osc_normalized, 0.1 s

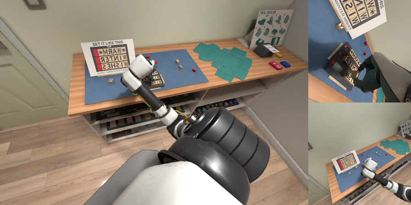R 415 -438 76, -25 -43 -87, 86 -50 0, 8, tips 15 31 124, 16 63 125, 7 45 62, -10 43 56, -22 42 51. Base. Head -47 52. Camera 93 -54 567, 33 -45 -83, -73 -68 8

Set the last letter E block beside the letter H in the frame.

[-0.002, 0.002, 0.002, 0.000, 0.000, 0.000, 1.00, 0.000, 0.000, 0.000, 0.000, 0.000, 0.000, 0.000, 0.000, 0.000, 0.000, 0.000, 0.000, 0.000, 0.000, 0.000, 0.031, 0.053, 0.000, 0.000, 0.000]
